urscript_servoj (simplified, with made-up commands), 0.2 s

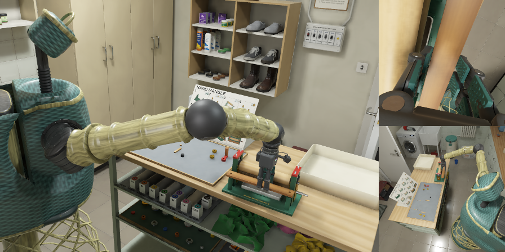R joints 128 47 32 90 -62 -65 84, 798 -439 108, -1 0 -100, -86 -50 1, 39. Torso joints 628. Base. Camera -106 -1324 908, 46 78 -41, 87 -49 4
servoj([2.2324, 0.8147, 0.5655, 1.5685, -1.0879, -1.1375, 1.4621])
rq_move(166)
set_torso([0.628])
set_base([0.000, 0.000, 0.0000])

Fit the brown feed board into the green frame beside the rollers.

servoj([2.2285, 0.8138, 0.5634, 1.5689, -1.0884, -1.1313, 1.4626])
rq_move(188)
